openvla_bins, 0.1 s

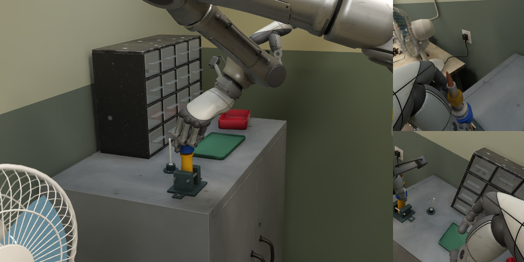R 170 -148 1229, -4 100 6, -97 -5 22, 15, tips 16 28 122, 17 73 124, 6 47 80, -11 44 71. L -23 30 1090, -26 81 53, 68 -23 69, 21, tips 14 -24 135, 16 -76 136, 7 -47 80, -11 -44 71. Base. Camera 1364, -2 -95 -30

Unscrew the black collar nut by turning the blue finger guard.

128 128 128 128 128 128 38 128 128 128 128 128 128 128 128 128 128 128 128 128 128 128 129 127 127 42 128 125 127 128 130 127 128 128 128 128 128 128 128 128 128
